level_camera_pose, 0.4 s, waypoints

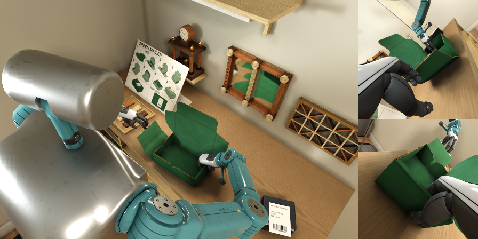R 125 977 608, 3 99 13, -81 -5 59, 5, tips 15 37 124, 21 57 124, 4 56 125. L -197 921 820, 46 89 -2, -84 44 31, 50, tips 15 -15 124, 21 -79 126, 4 -79 125. Base. Camera 1000, 0 73 69, 100 0 0
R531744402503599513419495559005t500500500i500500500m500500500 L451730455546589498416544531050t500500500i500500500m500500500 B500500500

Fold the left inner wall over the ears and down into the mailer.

R531744402503599513419495559000t501510497i500495498m500495498 L451731455546589498416544532050i500499500
